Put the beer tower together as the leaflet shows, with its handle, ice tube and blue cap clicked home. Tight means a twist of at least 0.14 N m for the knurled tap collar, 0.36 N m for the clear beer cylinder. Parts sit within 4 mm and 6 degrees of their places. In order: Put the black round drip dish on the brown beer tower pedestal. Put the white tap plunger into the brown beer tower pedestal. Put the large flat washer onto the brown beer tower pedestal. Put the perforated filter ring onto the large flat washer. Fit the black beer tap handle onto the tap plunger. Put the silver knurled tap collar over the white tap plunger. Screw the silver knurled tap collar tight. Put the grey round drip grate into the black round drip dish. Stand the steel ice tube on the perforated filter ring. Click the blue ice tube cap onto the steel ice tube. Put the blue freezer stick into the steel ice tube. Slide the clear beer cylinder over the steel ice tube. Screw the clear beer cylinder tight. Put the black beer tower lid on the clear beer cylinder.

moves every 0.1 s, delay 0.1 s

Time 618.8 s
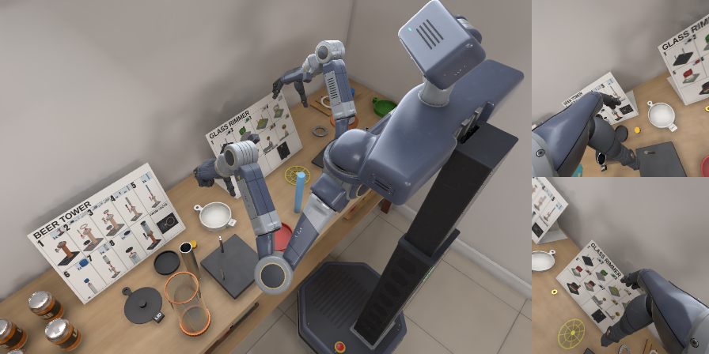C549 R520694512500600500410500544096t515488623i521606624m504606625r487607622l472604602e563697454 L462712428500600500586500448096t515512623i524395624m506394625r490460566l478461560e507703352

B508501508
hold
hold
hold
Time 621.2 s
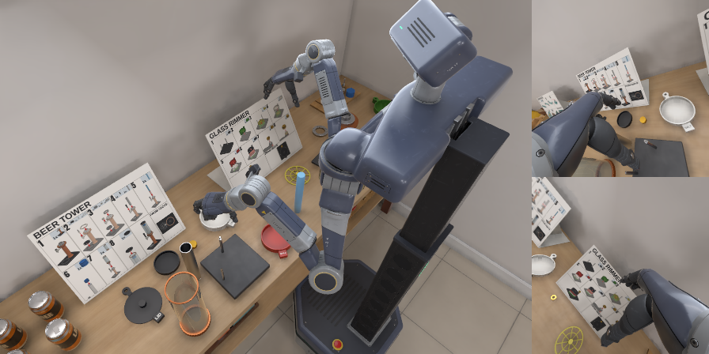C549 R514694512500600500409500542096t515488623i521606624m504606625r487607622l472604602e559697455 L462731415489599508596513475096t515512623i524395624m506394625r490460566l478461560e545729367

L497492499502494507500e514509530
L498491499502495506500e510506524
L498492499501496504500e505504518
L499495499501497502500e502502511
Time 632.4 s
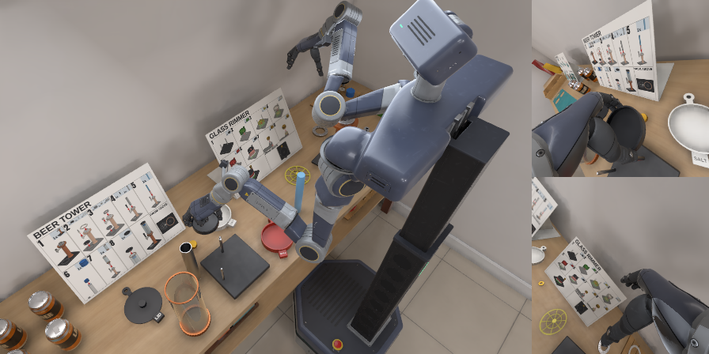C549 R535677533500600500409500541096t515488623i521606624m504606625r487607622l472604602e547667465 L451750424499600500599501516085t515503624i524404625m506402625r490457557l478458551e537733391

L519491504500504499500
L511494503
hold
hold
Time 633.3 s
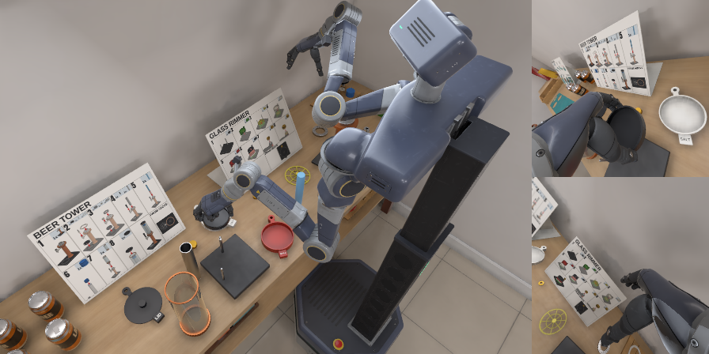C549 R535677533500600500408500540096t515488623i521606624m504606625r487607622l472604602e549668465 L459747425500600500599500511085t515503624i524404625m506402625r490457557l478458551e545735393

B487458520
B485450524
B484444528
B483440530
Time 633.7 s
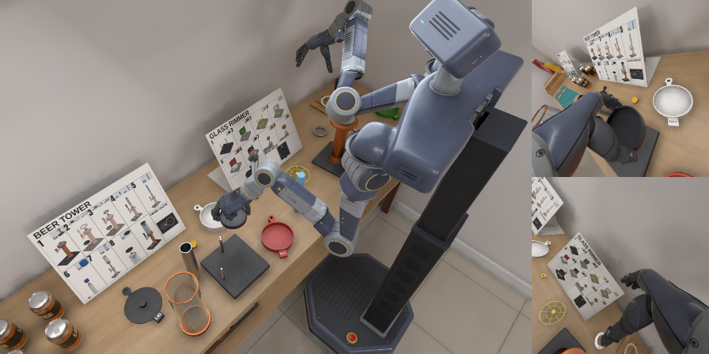C549 R545677538500600500406500535096t515488623i521606624m504606625r487607622l472604602e562668472 L476747426500600500599500517085t515503624i524404625m506402625r490457557l478458551e563735398

B482438530
B482439530
B483441529
B484445527
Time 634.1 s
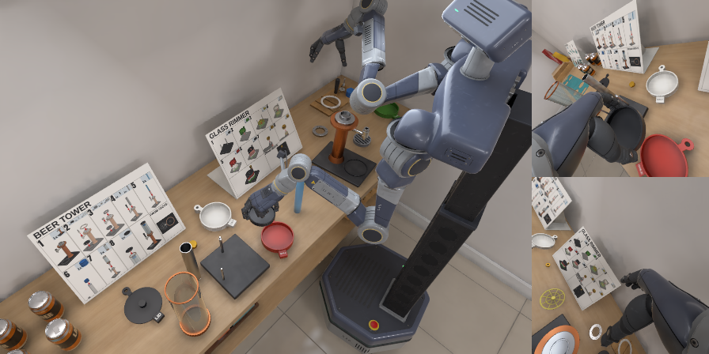C549 R558677547500600500403500526096t515488623i521606624m504606625r487607622l472604602e582668482 L500747429500600500597500526085t515503624i524404625m506402625r490457557l478458551e589735409

B486451524
B488460520
B491470516
B494480510
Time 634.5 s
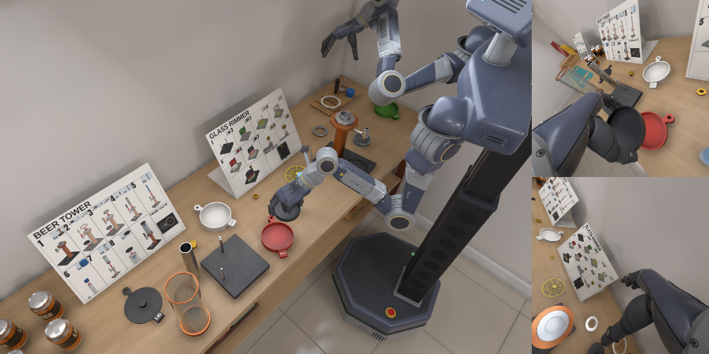C549 R569677556500600499402500518096t515488623i521606624m504606625r487607622l472604602e597668492 L520746434499600500594501533085t515503624i524404625m506402625r490457557l478458551e609735420

B497491504
hold
hold
hold
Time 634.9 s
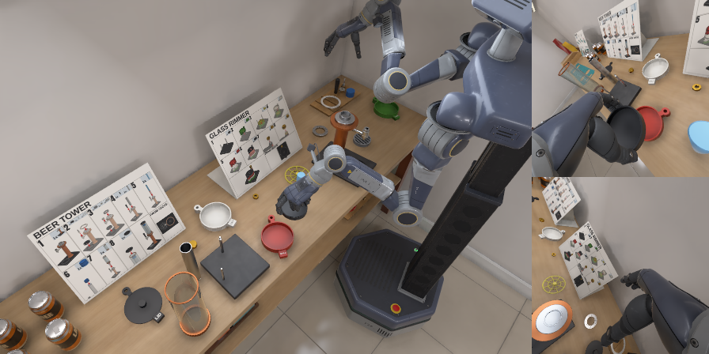C549 R571677558500600499401500517096t515488623i521606624m504606625r487607622l472604602e600668495 L524747435500600500594500535085t515503624i524404625m506402625r490457557l478458551e614735423

hold
hold
hold
hold
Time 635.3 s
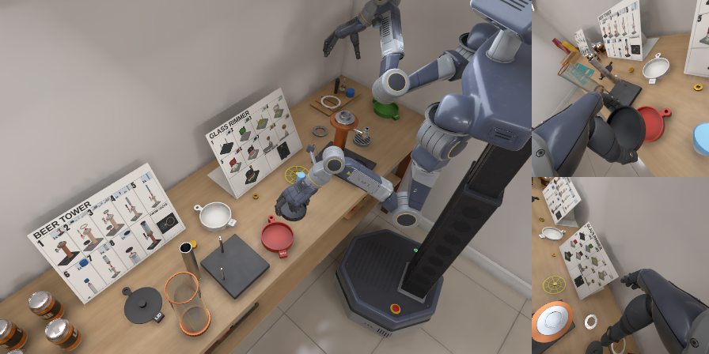C549 R571677557500600500401500517096t515488623i521606624m504606625r487607622l472604602e600668494 L524747434500600500594500535085t515503624i524404625m506402625r490457557l478458551e614735423

hold
hold
hold
hold
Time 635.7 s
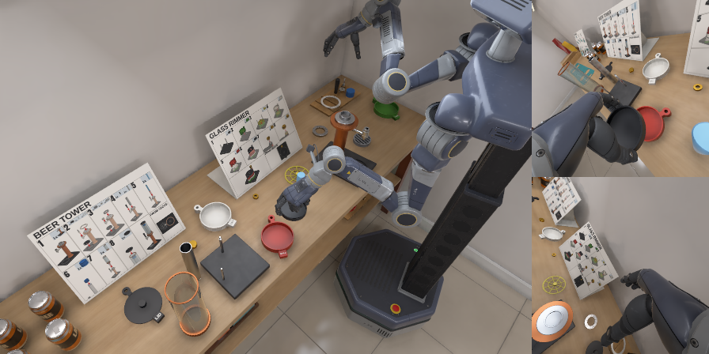C549 R571677557500600500401500517096t515488623i521606624m504606625r487607622l472604602e600668494 L524747434500600500594500535085t515503624i524404625m506402625r490457557l478458551e614735423

Le500500506
hold
Le501501508
hold
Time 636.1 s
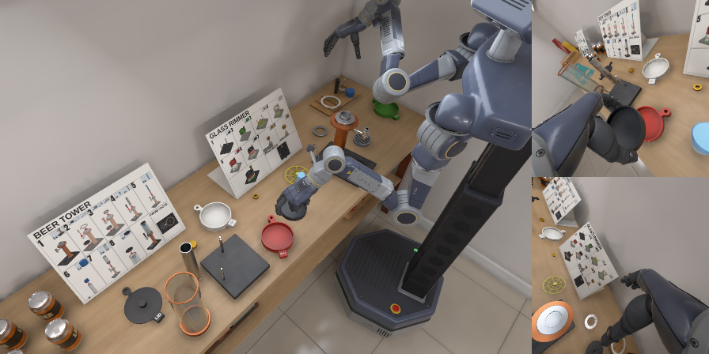C549 R571677557500600500401500517096t515488623i521606624m504606625r487607622l472604602e600668494 L524747434500600500594500535085t515503624i524404625m506402625r490457557l478458551e614735424

Le501500507
hold
Le500500506
hold
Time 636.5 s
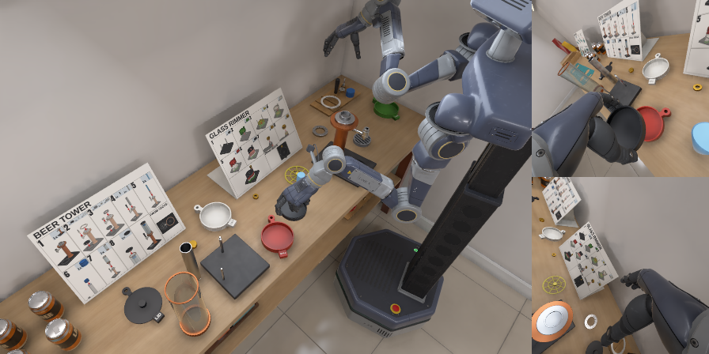C549 R571677557500600500401500517096t515488623i521606624m504606625r487607622l472604602e600668494 L524747434500600500594500535085t515503624i524404625m506402625r490457557l478458551e615735427

Le500500506
hold
Le500500506
hold
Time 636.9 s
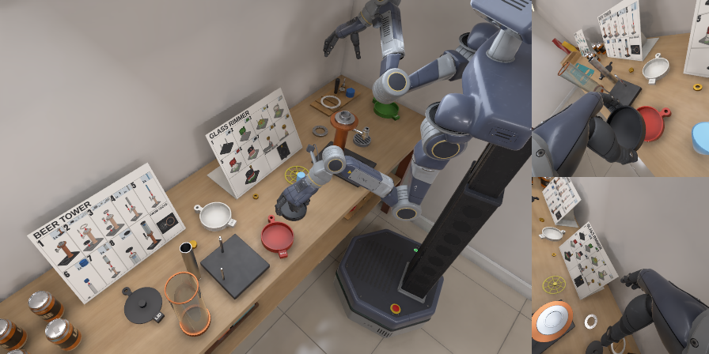C549 R571677557500600500401500517096t515488623i521606624m504606625r487607622l472604602e600668494 L524747434500600500594500535085t515503624i524404625m506402625r490457557l478458551e615735430

Le500500507
Lt500476501m501512500r500499499
Le500500508
hold
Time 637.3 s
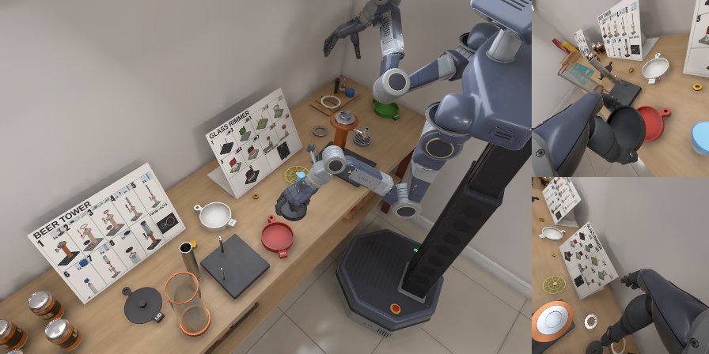C549 R571677557500600500401500517096t515488623i521606624m504606625r487607622l472604602e600668494 L524747434500600500594500535085t515503624i524404625m506402625r490457556l478458551e616735432

L506501503
L513504505500501500500
L523507511500503500500
L532509515500505500500
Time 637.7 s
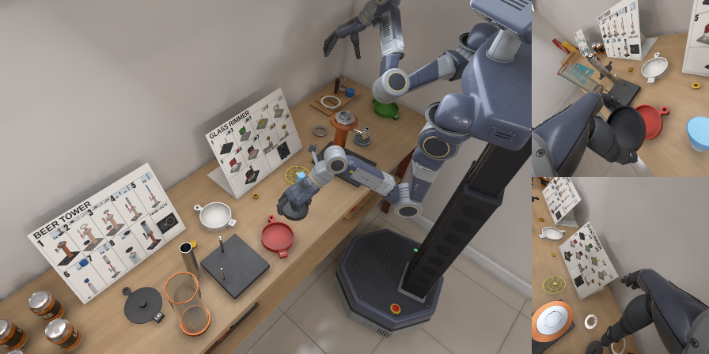C549 R571677557500600500401500517096t515488623i521606624m504606625r487607622l472604602e600668494 L526748435500600500594500534085t515504624i524404625m506403625r490457556l478458551e619735431

L538511520500507500500e531495465
L541513524500507500500e528491459
L541515526500507500500
L541516527500507499500
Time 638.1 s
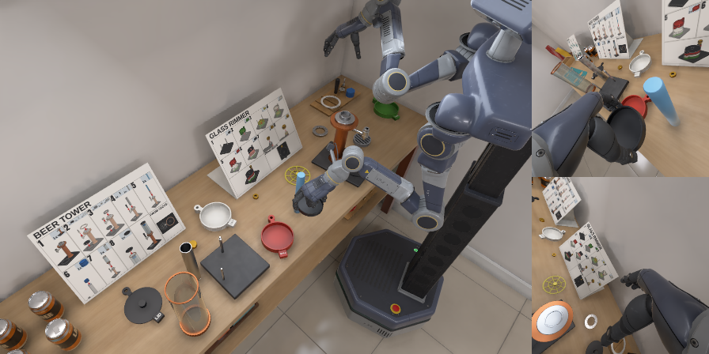C549 R571677557500600500401500517096t515488623i521606624m504606625r487607622l472604602e600668494 L542753444499600500597501525085t515504624i524404625m506403625r490457556l478458551e632733416

L540516529500508499500
L540517529500508500500t502476501
L540517529500507500500
L540517529500506499500
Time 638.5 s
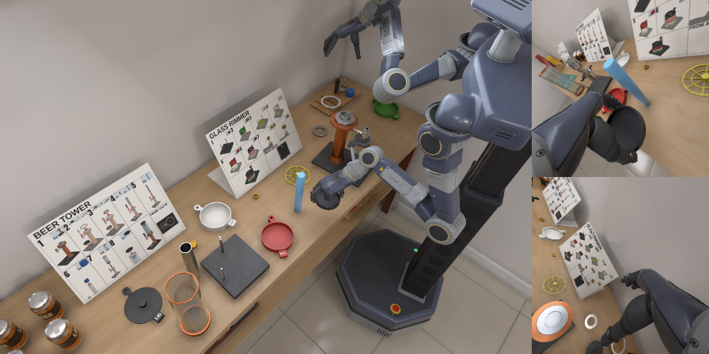C549 R571677557500600500401500517096t515488623i521606624m504606625r487607622l472604602e600668494 L559760456499600500599501514085t515504624i524404625m506403625r490457556l478458551e637728402

L539516530500506499500
L538515531501505500500
L537515533501505500500
L536514534500505499500
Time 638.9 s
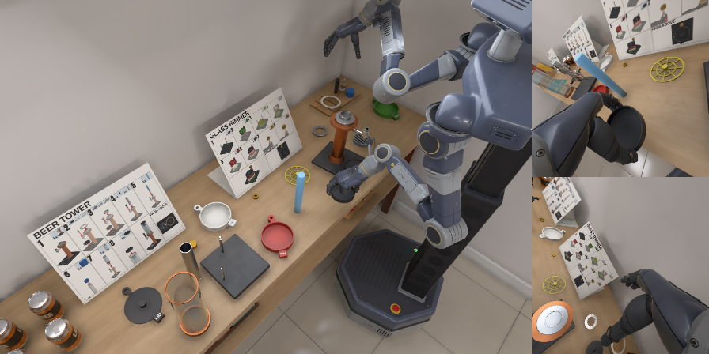C549 R571677557500600500401500517096t515488623i521606624m504606625r487607622l472604602e600668494 L576768470499600500600501505085t515504624i524404625m506403625r490457556l478458551e634727399

L535513536500504499500
L534512537500503500500
L532510538500502500500
L531509540
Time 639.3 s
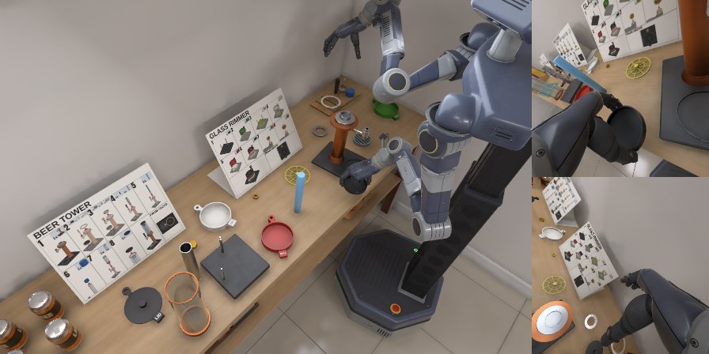C549 R571677557500600500401500517096t515488623i521606624m504606625r487607622l472604602e600668494 L591774485499600500600501499085t515504624i524404625m506403625r490457556l478458551e626731407

L528508542500501499500
L526507543
L521506542e485501549
L514505539500499500500
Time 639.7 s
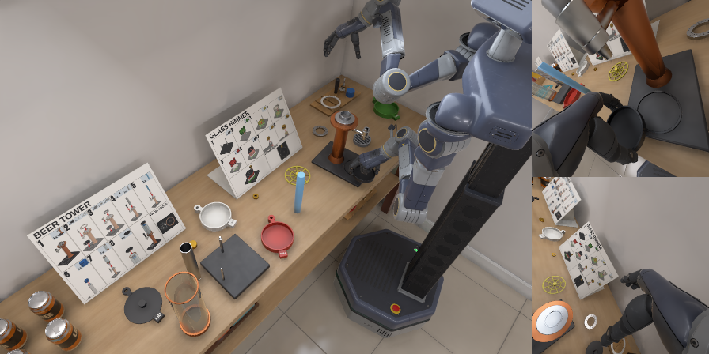C549 R571677557500600500401500517096t515488623i521606624m504606625r487607622l472604602e600668494 L603778504500600500600500498085t515504624i524404625m506403625r490457556l478458551e616735427

L509505531500498499500
L502504522
L500503512
L500501504501500500500
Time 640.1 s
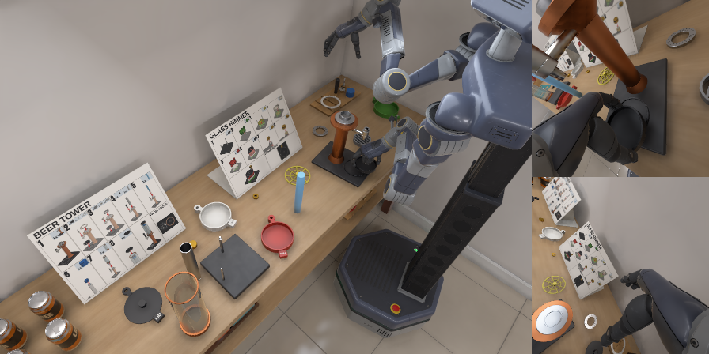C549 R571677558500600500401500517096t515488623i521606624m504606625r487607622l472604602e600668494 L607780518500600499600500500085t515504624i524404625m506403625r490457556l478458551e613734443

hold
hold
hold
hold
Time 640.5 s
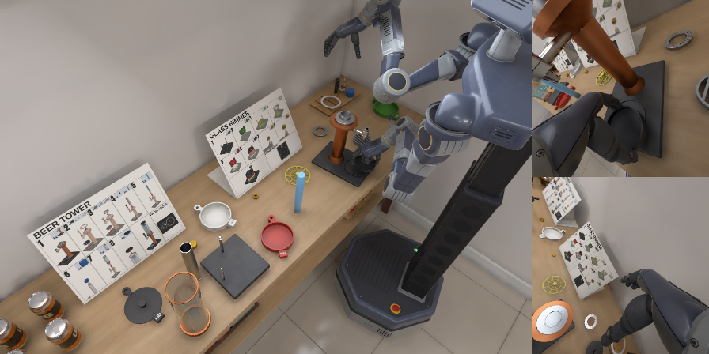C549 R571677558500600500401500517096t515488623i521606624m504606625r487607622l472604602e600668494 L607781519500600500600500500085t515504624i524404625m506403625r490457556l478458551e613733444

hold
hold
L500500499
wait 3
L494502500500500502500
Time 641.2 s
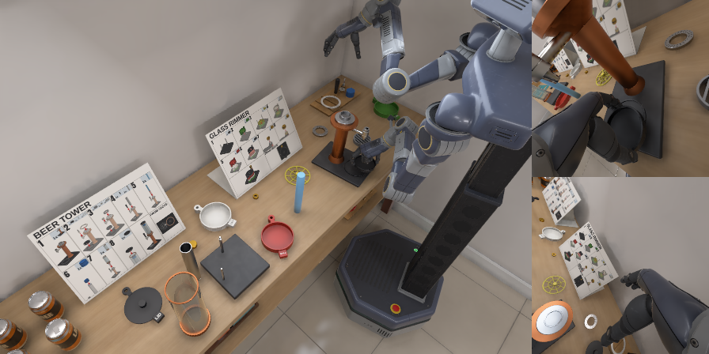C549 R571677558500600500401500517096t515488623i521606624m504606625r487607622l472604602e600668494 L607781519500600500600500500085t515504624i524404625m506403625r490457556l478458551e613733444

L487504500500500505500
L483506501500500507500
L484506501500500506500
L489506500500500504500
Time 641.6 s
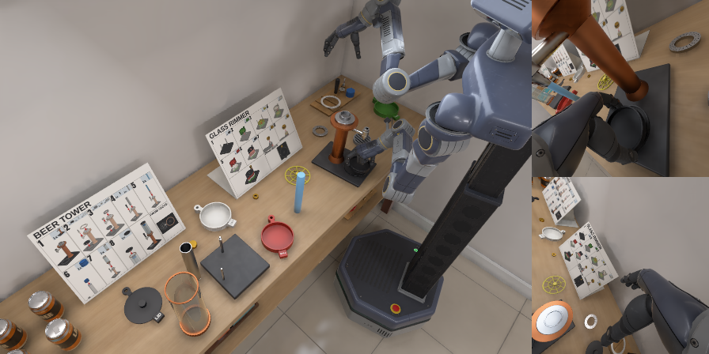C549 R571677558500600500401500517096t515488623i521606624m504606625r487607622l472604602e600668494 L601783520493600500600507500085t515504624i524404625m506403625r490457556l478458551e613733443

L495506500t502476501i498514501m500511500
L500505500501500501500
L503504500
L504503499500500499500
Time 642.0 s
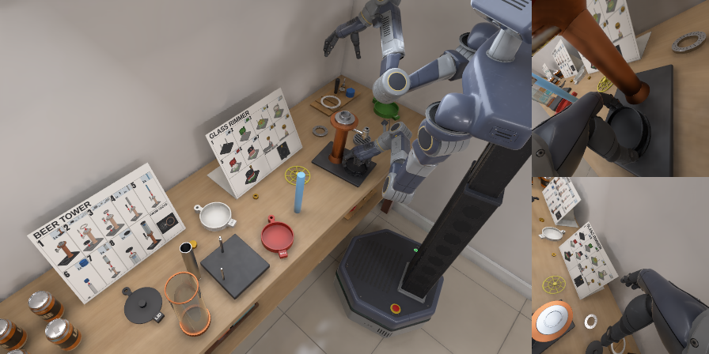C549 R571677558500600500401500517096t515488623i521606624m504606625r487607622l472604602e600668494 L598786520490599500599510500085t516504624i524404625m506403625r490457556l478458551e613733443

L503502499500500496500
L500502499500500493500
L498502499500500493500
L498501500500500495500
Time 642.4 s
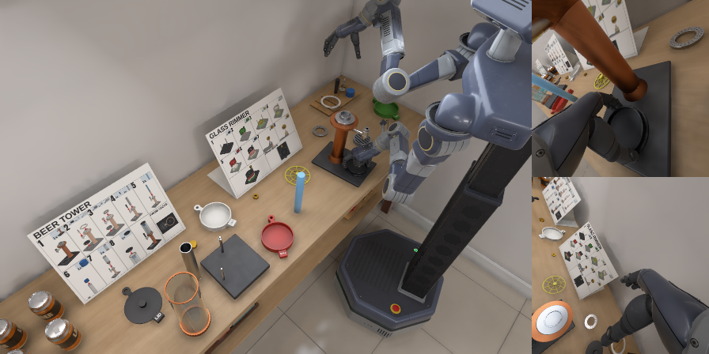C549 R571677558500600500401500517096t515488623i521606624m504606625r487607622l472604602e600668494 L599787520497600500600503500085t516504624i524404625m506403625r490457556l478458551e613734443

hold
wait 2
Lt500488501i499507501m500505500
L501500499t500499500i500500501m500500501
Lt500502500i500498500m500498500
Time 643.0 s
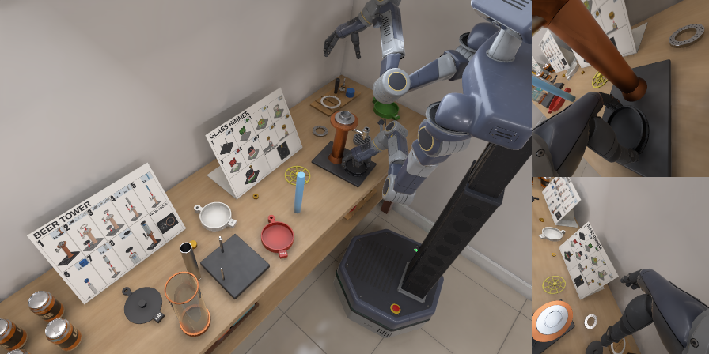C549 R571677558500600500401500517096t515488623i521606624m504606625r487607622l472604602e600668494 L599787520500600500600500500086t516504624i524404625m506403625r490457556l478458551e613734442

Lt500503500i500497500m500497500
Lt500503500i500497499m500497499
Lt500506499i500495500m500493500r500501502l500501501
Lt499506499i500495499r500502505l500500503
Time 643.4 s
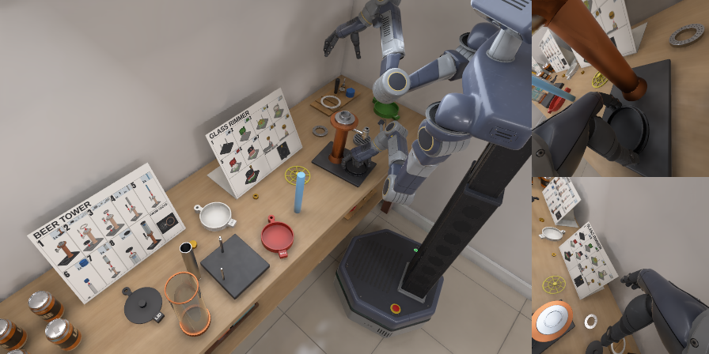C549 R571677558500600500401500517096t515488623i521606624m504606625r487607622l472604602e600668494 L599787520500600500600500500093t516508624i524400625m506399625r490457556l478458551e613734442

Lt499504499i500495499r500501504l500501503
Lr500502506l501502506
Lr500501505
Li500497499m501500500l500500503
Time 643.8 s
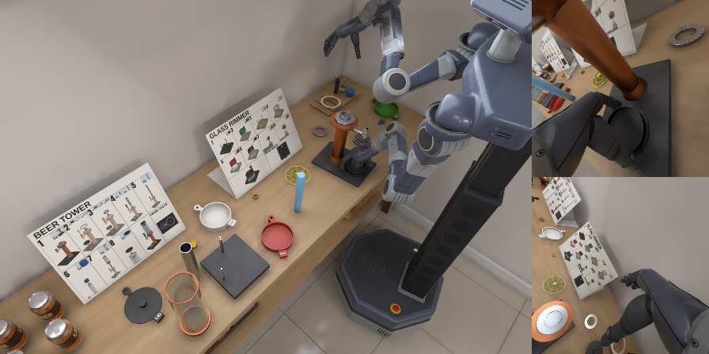C549 R571677558500600500401500517096t515488623i521606624m504606625r487607622l472604602e600668494 L599787520500600500600500500096t515513623i524397625m506394625r490459562l478460556e613734442

Ll500500502
Lr500500502
hold
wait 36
L502491500
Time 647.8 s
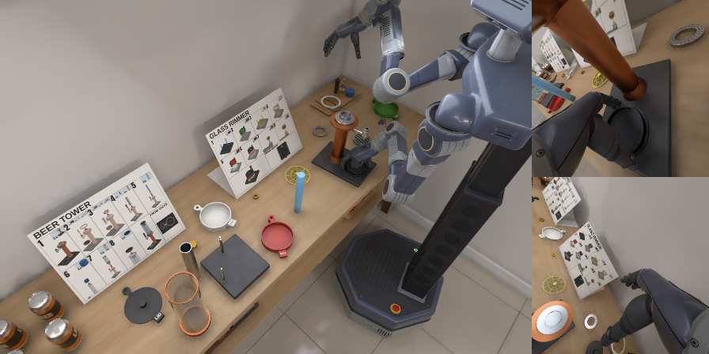C549 R571677558500600500401500517096t515488623i521606624m504606625r487607622l472604602e600668494 L599787520500600500600500500096t515513623i524395625m507394625r490459566l478461559e613734442

L505484500
L515485500
L523489500
L522493500
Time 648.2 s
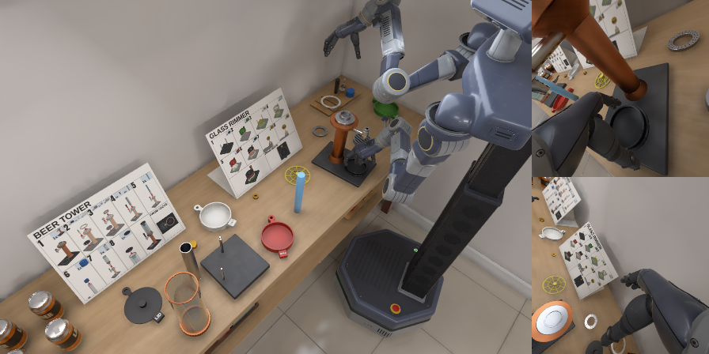C549 R571677557500600500401500517096t515488623i521606624m504606625r487607622l472604602e600668494 L603782520500600500600500500096t515513623i524395625m507394625r490459566l478461559e613734443

L517495500
L509498499
hold
hold
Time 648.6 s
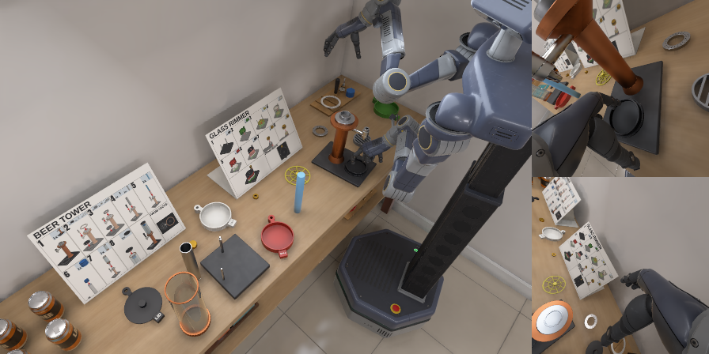C549 R571677558500600500401500517096t515488623i521606624m504606625r487607622l472604602e600668494 L609780520500600500600500500096t515513623i524395625m507394625r490459566l478461559e613733445

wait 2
L501499500
Le492499504
Le485497506
Le484496507
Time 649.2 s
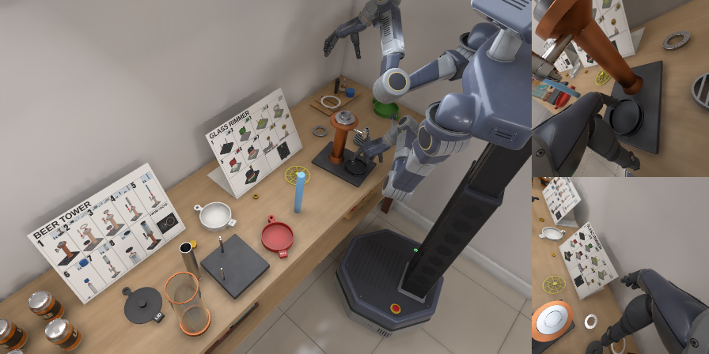C549 R571677558500600500401500517096t515488623i521606624m504606625r487607622l472604602e600668494 L609780520500600500600500500096t515513623i524395625m507394625r490459566l478461559e612733445

Le484496507
Le483495508
Le481494510
Le480493511
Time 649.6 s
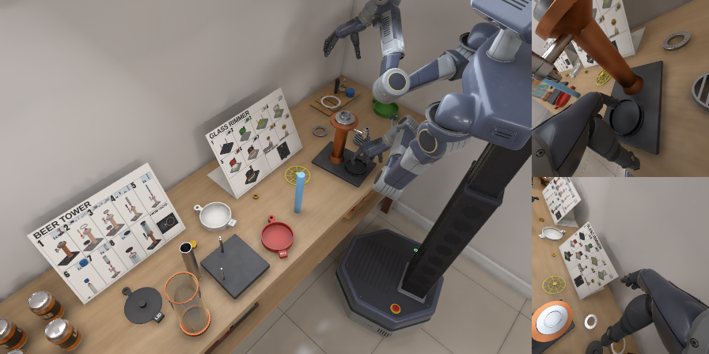C549 R571677558500600500401500517096t515488623i521606624m504606625r487607622l472604602e600668494 L609780520500600500600500500096t515513623i524395625m507394625r490459566l478461559e605731448

Le480491512
Le480489513
Le479488515
Le479486516
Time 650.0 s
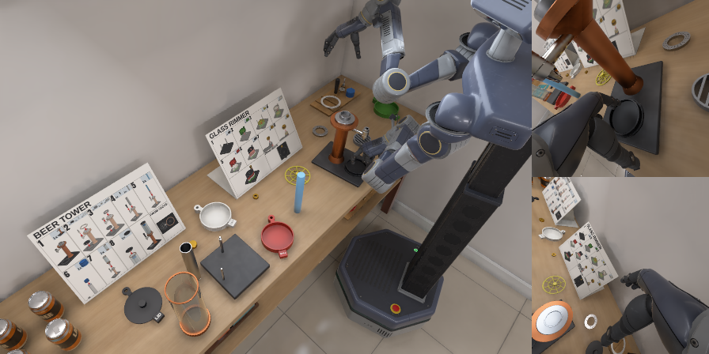C549 R571677558500600500401500517096t515488623i521606624m504606625r487607622l472604602e600668494 L609780520500600500600500500096t515513623i524395625m507394625r490459566l478461559e596727453

Le480484517
Le481482519
Le482481519
Le488485514
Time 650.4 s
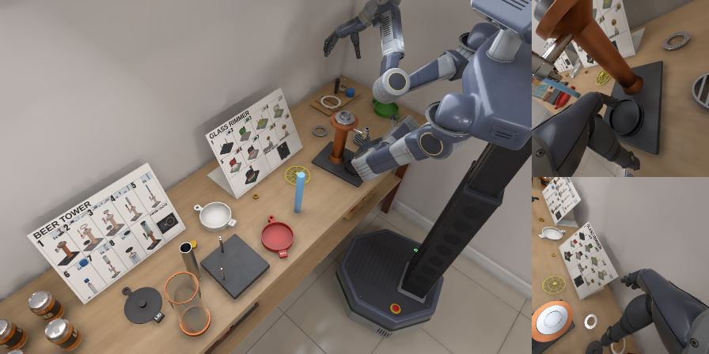C549 R571677558500600500401500517096t515488623i521606624m504606625r487607622l472604602e600668494 L609780520500600501600500500096t515513623i524395625m507394625r490459566l478461559e587721460

hold
hold
hold
hold
hold
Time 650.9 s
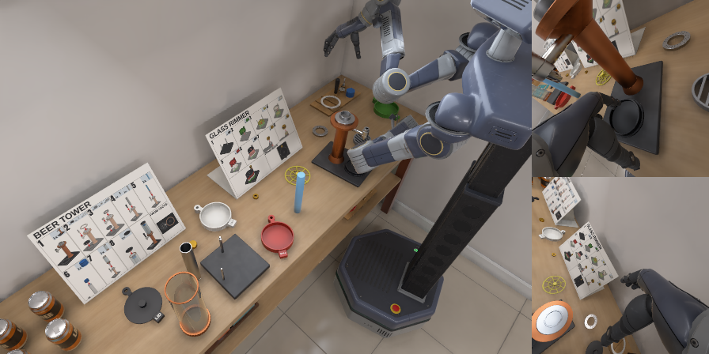C549 R571677557500600500401500517096t515488623i521606624m504606625r487607622l472604602e600668494 L609780520500600500600500500096t515513623i524395625m507394625r490459566l478461559e584717464

R501497502501501501500
R500493506501503502500e498501506
R499488512502505504500e496503513
R499483518504507505500e495505518
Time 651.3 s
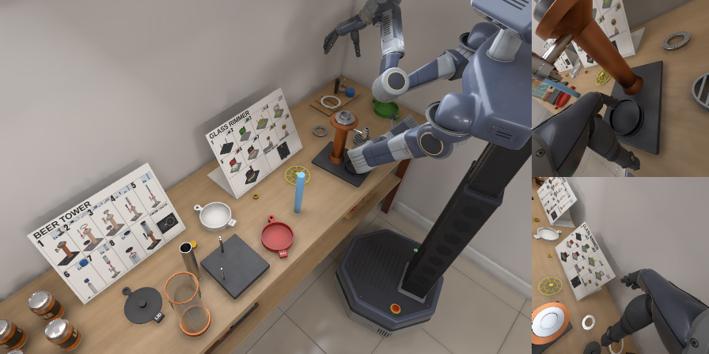C549 R571675560498600501402498520096t515488623i521606624m504606625r487607622l472604602e600668495 L609780520500600500600500500096t515513623i524395625m507394625r490459566l478461559e584717464

R499477522505508506500e494506524
R499472526506510508500e494507529
R500468529507511509500e495508534
R501465529508512509500e496508538
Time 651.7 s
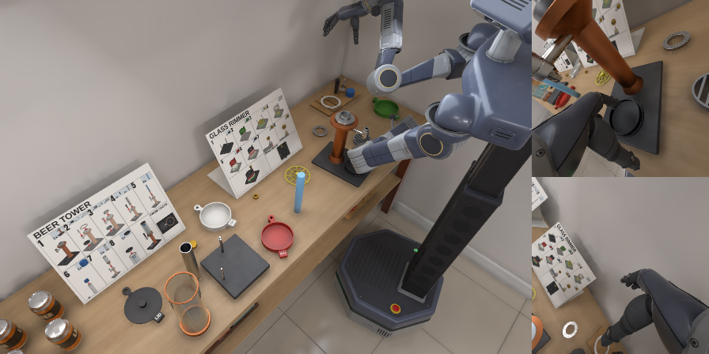C549 R569664571488599510407485532096t515488623i521606624m504606625r487607622l472604602e597670505 L609780520500600500600500500096t515513623i524395625m507394625r490459566l478461559e584717464

R502464529509512509500e499510543
R503464529510512509500e502511547
R502466527510511509500e506511549
R502471524509510507500e510512552
